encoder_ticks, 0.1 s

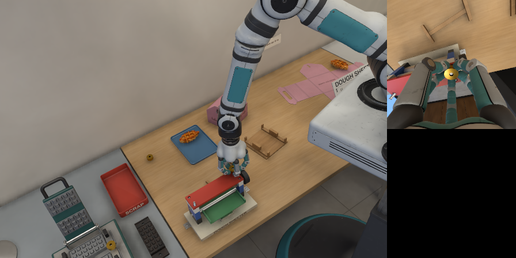R joints -39 49 116 1 15 -148, 397 277 904, 0 0 -100, -99 -10 0, 23, tips 0 -20 147, 18 -6 147, 12 16 147, -11 16 147, -19 -6 147. Torso joints 865. Base. Camera -137 824 1846, 58 -44 -69, -69 -71 -13
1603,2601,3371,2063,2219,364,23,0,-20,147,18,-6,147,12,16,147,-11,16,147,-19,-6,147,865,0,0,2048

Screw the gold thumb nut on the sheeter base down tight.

1603,2601,3370,2062,2219,654,8,0,2,134,-10,3,127,-6,-8,127,7,-10,126,11,3,126,866,0,0,2048
